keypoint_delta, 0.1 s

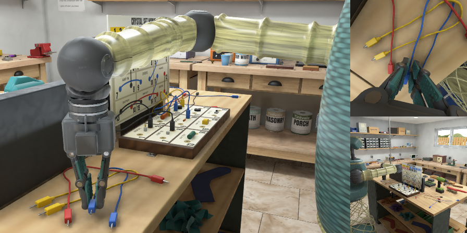R -141 300 543, 0 100 2, 100 0 10, 11. Base. Camera 1219, 0 27 96, 100 -2 0

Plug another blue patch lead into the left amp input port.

R501466512501499508488499516 B500500500
